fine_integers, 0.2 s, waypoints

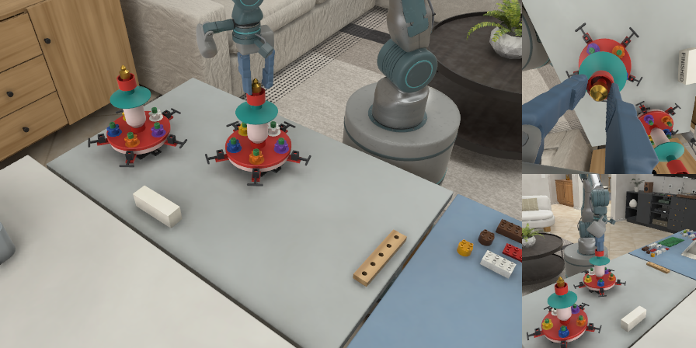R 447 -232 998, 0 0 -100, 87 -50 0, 35. Base. Camera 1216 465 1640, -56 -49 -67, -64 77 -3
44662,-23209,99758,-27175,-15757,73,3528,0,0,0

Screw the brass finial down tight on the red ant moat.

44853,-22452,99775,-22496,-21995,-33,3528,-1,2,1
